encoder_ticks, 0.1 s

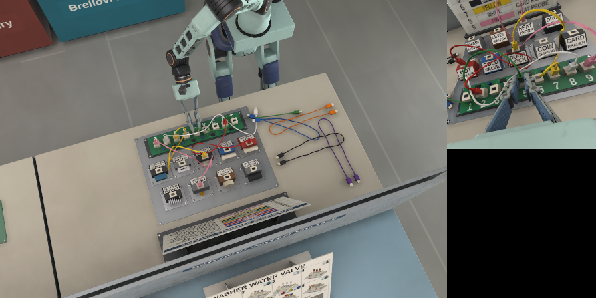R joints 46 44 -30 126 102 64 23, 350 -369 64, 75 -2 -67, -3 -100 0, 15. Torso joints 390. Base. Camera 1022 -540 1550, -33 15 -93, 34 94 3
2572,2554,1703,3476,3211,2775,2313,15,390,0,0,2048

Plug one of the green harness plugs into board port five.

2573,2553,1701,3477,3203,2774,2318,1,390,0,0,2048
